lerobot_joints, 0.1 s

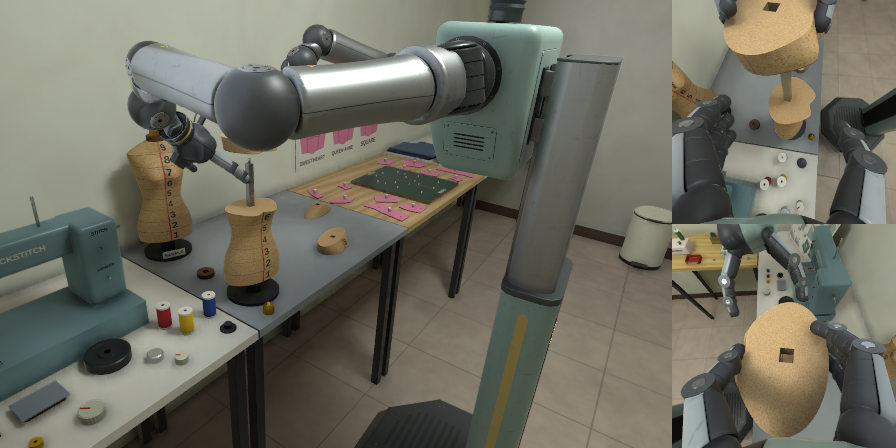R joints 81 15 -70 92 -58 -1 166, 545 192 425, 9 75 -65, 100 -8 5, 90, tips 0 -54 145, 23 38 147, 0 54 146, -23 52 147. L joints 76 75 -72 96 -66 38 119, 526 309 374, 12 -74 -66, -99 -4 -13, 116, tips 0 68 145, 23 -67 146, 0 -66 147, -23 -67 146. Torso joints 821. Base. Camera -169 980 674, 46 -78 -41, -85 -53 5
{"right_j1.pos": 80.6, "right_j2.pos": 14.8, "right_j3.pos": -70.3, "right_j4.pos": 92.0, "right_j5.pos": -58.5, "right_j6.pos": -1.1, "right_j7.pos": 165.5, "right_grip.pos": 71, "right_thumb_x.pos": 0.0, "right_thumb_y.pos": -53.6, "right_thumb_z.pos": 145.1, "right_index_x.pos": 23.0, "right_index_y.pos": 37.9, "right_index_z.pos": 146.8, "right_middle_x.pos": 0.0, "right_middle_y.pos": 53.9, "right_middle_z.pos": 146.4, "right_ring_x.pos": -23.0, "right_ring_y.pos": 52.2, "right_ring_z.pos": 146.6, "left_j1.pos": 76.2, "left_j2.pos": 75.3, "left_j3.pos": -72.3, "left_j4.pos": 96.3, "left_j5.pos": -66.0, "left_j6.pos": 37.9, "left_j7.pos": 119.0, "left_grip.pos": 92, "left_thumb_x.pos": 0.0, "left_thumb_y.pos": 67.9, "left_thumb_z.pos": 144.8, "left_index_x.pos": 23.0, "left_index_y.pos": -66.8, "left_index_z.pos": 146.4, "left_middle_x.pos": 0.0, "left_middle_y.pos": -66.2, "left_middle_z.pos": 146.8, "left_ring_x.pos": -23.0, "left_ring_y.pos": -66.5, "left_ring_z.pos": 146.2, "t1.pos": 820.7, "forward.pos": 0.0, "left.pos": 0.0, "turn_left.pos": 0.0}

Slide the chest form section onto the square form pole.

{"right_j1.pos": 79.0, "right_j2.pos": 13.4, "right_j3.pos": -70.8, "right_j4.pos": 92.1, "right_j5.pos": -57.2, "right_j6.pos": -2.5, "right_j7.pos": 165.1, "right_grip.pos": 59, "right_thumb_x.pos": 0.0, "right_thumb_y.pos": -32.4, "right_thumb_z.pos": 144.3, "right_index_x.pos": 23.0, "right_index_y.pos": 38.1, "right_index_z.pos": 146.7, "right_middle_x.pos": 0.0, "right_middle_y.pos": 35.9, "right_middle_z.pos": 145.8, "right_ring_x.pos": -23.0, "right_ring_y.pos": 35.2, "right_ring_z.pos": 145.9, "left_j1.pos": 76.2, "left_j2.pos": 75.2, "left_j3.pos": -72.3, "left_j4.pos": 96.4, "left_j5.pos": -66.0, "left_j6.pos": 37.8, "left_j7.pos": 119.1, "left_grip.pos": 92, "left_thumb_x.pos": 0.0, "left_thumb_y.pos": 68.4, "left_thumb_z.pos": 144.7, "left_index_x.pos": 23.0, "left_index_y.pos": -67.0, "left_index_z.pos": 146.3, "left_middle_x.pos": 0.0, "left_middle_y.pos": -66.3, "left_middle_z.pos": 146.7, "left_ring_x.pos": -23.0, "left_ring_y.pos": -67.1, "left_ring_z.pos": 146.7, "t1.pos": 820.8, "forward.pos": 0.1, "left.pos": -0.2, "turn_left.pos": 0.0}
